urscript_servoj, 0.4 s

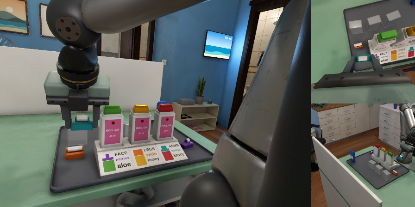R joints -59 -22 -16 134 -36 59 -101, 336 116 134, 44 -15 -88, -33 -94 -1, 46. Torso joints 317. Base. Camera -59 220 277, 76 -61 -22, -61 -79 9
servoj([-1.0254, -0.3805, -0.2849, 2.3308, -0.6313, 1.0239, -1.7572])
rq_move(148)
set_torso([0.317])
set_base([0.000, 0.000, 0.0000])

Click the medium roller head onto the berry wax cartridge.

servoj([-1.0001, -0.5511, -0.3506, 2.2321, -0.6271, 1.2049, -1.9959])
rq_move(173)
